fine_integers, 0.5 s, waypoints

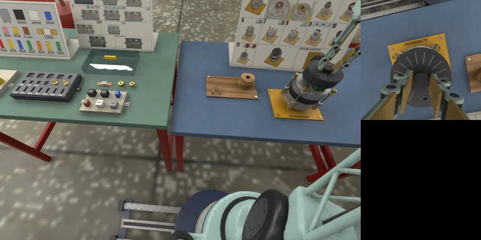R 578 -313 1039, 1 0 -100, 36 93 0, 32. Base. Camera 49 214 1443, 53 3 -85, 7 -100 0
57812,-31264,103897,5691,30839,2,3227,0,0,0

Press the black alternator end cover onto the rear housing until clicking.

57740,-31268,103207,5691,30840,2,2151,0,-5,0
